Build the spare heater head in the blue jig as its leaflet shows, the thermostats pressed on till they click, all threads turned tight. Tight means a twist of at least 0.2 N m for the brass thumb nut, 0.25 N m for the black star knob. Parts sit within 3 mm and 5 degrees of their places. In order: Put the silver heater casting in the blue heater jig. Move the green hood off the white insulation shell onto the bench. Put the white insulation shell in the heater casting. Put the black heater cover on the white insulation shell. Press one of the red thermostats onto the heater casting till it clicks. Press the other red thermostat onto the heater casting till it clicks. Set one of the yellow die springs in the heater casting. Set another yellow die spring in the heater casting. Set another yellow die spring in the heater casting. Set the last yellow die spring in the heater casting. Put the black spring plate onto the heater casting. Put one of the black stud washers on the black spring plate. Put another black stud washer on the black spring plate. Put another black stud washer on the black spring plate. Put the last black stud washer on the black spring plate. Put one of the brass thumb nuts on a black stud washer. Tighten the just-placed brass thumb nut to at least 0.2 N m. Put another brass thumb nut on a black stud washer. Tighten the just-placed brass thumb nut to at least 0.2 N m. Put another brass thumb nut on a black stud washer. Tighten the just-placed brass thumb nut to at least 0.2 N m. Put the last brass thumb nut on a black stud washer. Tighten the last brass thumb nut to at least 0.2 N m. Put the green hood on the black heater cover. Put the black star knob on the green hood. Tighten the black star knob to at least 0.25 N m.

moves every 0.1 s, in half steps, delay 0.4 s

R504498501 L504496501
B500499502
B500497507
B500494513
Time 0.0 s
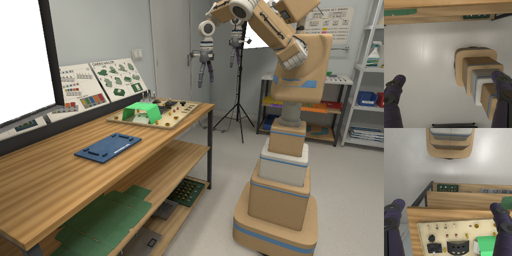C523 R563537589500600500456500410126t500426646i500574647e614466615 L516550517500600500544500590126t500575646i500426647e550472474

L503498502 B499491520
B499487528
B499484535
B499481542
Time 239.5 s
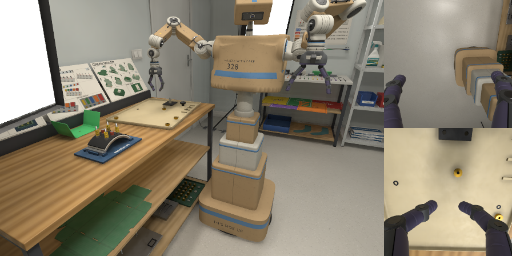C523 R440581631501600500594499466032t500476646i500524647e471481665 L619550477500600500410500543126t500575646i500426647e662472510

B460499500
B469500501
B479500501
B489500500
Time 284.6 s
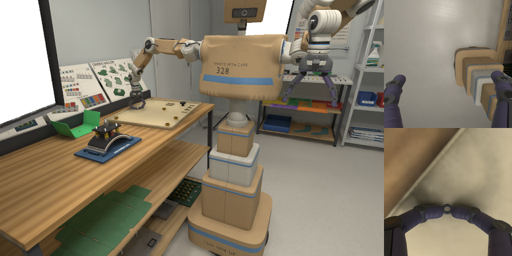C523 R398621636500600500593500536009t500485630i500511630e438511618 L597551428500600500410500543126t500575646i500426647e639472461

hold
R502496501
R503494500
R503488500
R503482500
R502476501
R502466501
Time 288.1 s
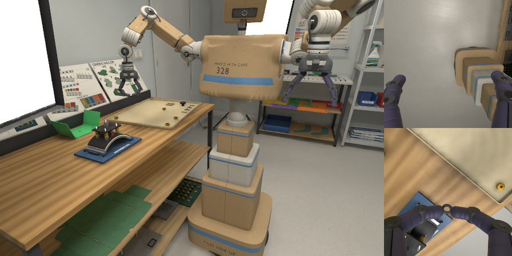C523 R417573536500600501597500526009t500486630i500511630e439474577 L597551428500600500410500543126t500575646i500426647e640472461

R508496473
R503496492
hold
hold
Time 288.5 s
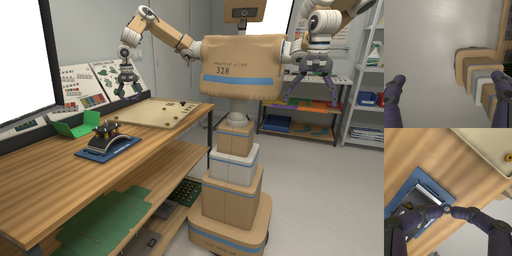C523 R421573517500600501597500525009t500486630i500511630e438477563 L597551428500600500410500543126t500575646i500426647e640471462

hold
R502498501
B502500500
B507500500
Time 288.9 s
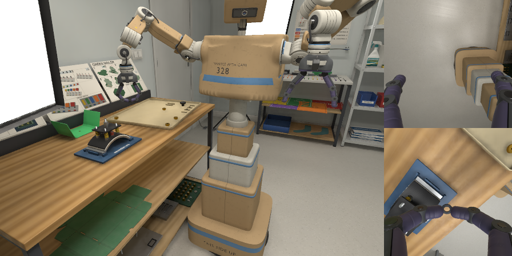C523 R422573514500600500597500524009t500486630i500511630e438478563 L597551428500600500410500543126t500575646i500426647e640472462

B515500500
B523499500
Rt500504497i500496499 B530499500
B536499500
B540499500
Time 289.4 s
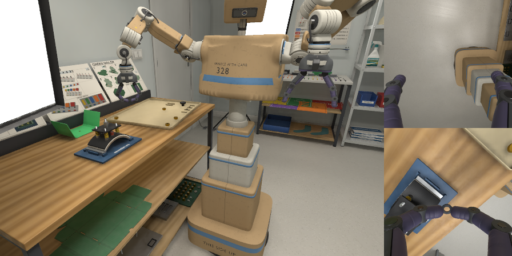C523 R421573513500600500597500524009t500486630i500511630e437478560 L596550427500600500410500543126t500575646i500426647e638472459

B542499500
Rt500503499i500494497 B543499500
B542499500
B540499500
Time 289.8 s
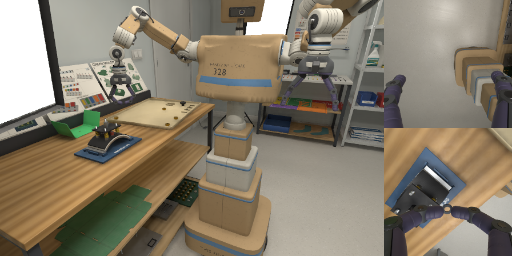C523 R414574499500600500597500524009t500486629i500512631e430478547 L589551412500600500410500543126t500575646i500426647e632472446

B535499500
B529499500
B522500500
B514500500
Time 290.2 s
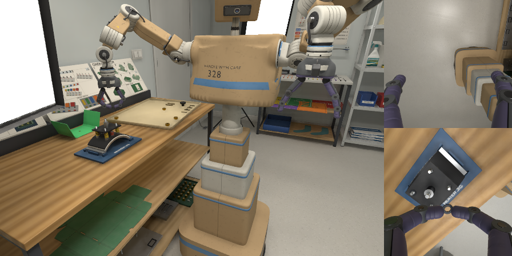C523 R406574483500600500597500524009t500486630i500512631e422478532 L581551397500600500410500543126t500575646i500426647e624472431

hold
hold
hold
hold
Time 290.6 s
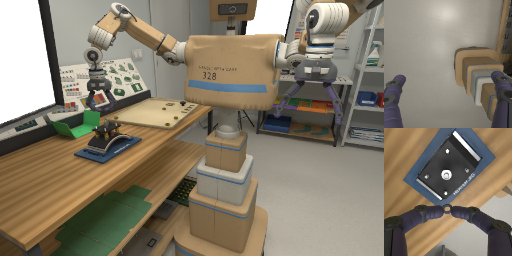C523 R402574475500600500597500524009t500486630i500512631e418478524 L577551389500600500410500543126t500575646i500426647e620471423

hold
hold
hold
hold
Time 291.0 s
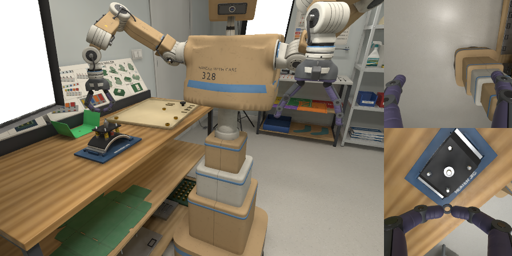C523 R402573475500600500597500524009t500486630i500512631e418478523 L577550389500600500410500543126t500575646i500426647e620472422

R502516504
R502538504
R502560504
R503568502
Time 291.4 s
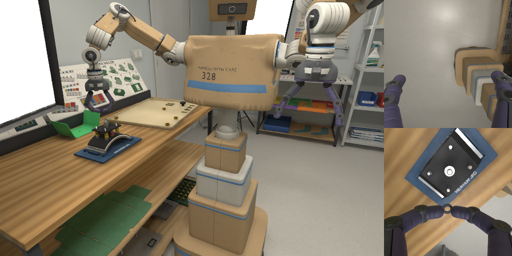C523 R402573475500600500597500524009t500486630i500512631e418478523 L577551388500600500410500543126t500575646i500426647e620472422

R503558502
R503540502
R503518502
Rt500503499i500494496
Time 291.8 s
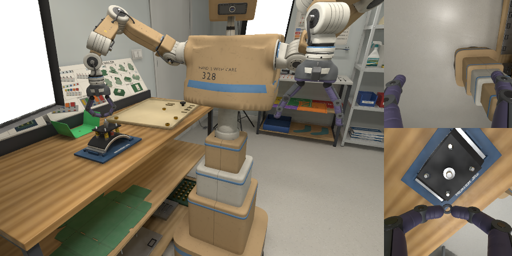C523 R402585475500600501597500524009t500486630i500512631e415483521 L577551388500600500410500543126t500575646i500426647e620472422

hold
hold
hold
hold
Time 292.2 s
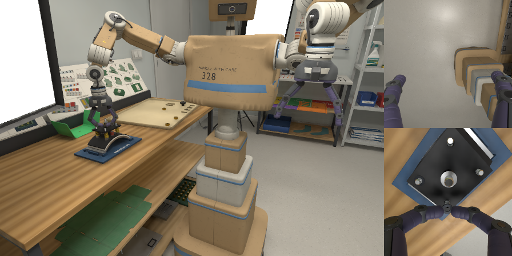C523 R402591475500600500597500524009t500486630i500512631e414487519 L577551389500600500410500543126t500575646i500426647e620472422

R500496500
hold
hold
hold
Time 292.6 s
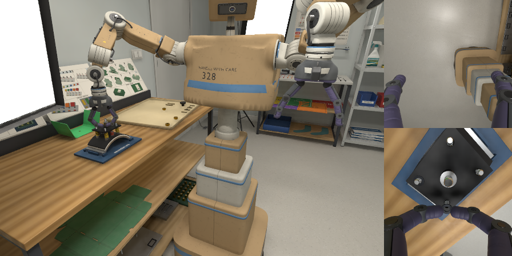C523 R402591475500600500597500524009t500486631i500511630e414487519 L577551389500600500410500543126t500575646i500426647e620472422

hold
R503500502
R503502502
R503506502
R500506503
R500506503
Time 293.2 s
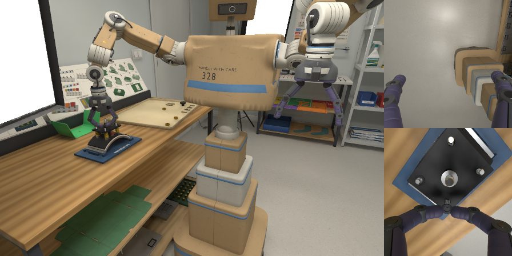C523 R402591475500600500597500524009t500486631i500511630e414487519 L577551389500600500410500543126t500575646i500426647e620472422

R502504501
R502504501
R502504501
R502506501
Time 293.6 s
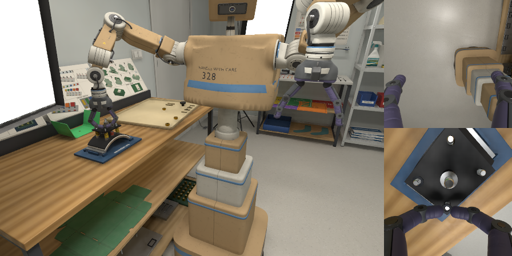C523 R402593475500600500597500524009t500486631i500511630e414488519 L577551389500600500410500543126t500575646i500426647e620472422

R502508501
R502508501
R502504501
hold
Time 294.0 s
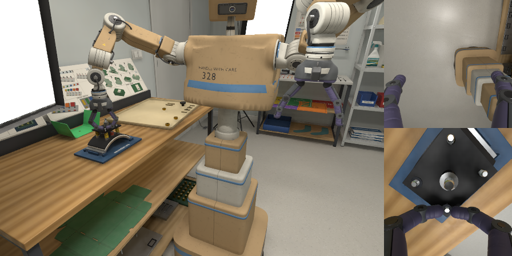C523 R402594475500600500597500524009t500486631i500511630e413489518 L577551389500600500410500543126t500575646i500426647e620472422

R502496501
hold
hold
hold
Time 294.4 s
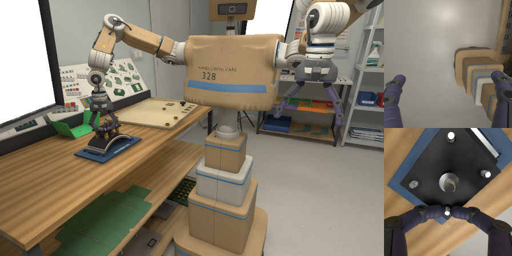C523 R402595475500600500597500524009t500486630i500511630e413489518 L577551389500600500410500543126t500575646i500426647e620472422

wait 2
Rt500502499i500497499
Rt500499500i500499500
Rt500498500i500502500
Rt500495500i500505500
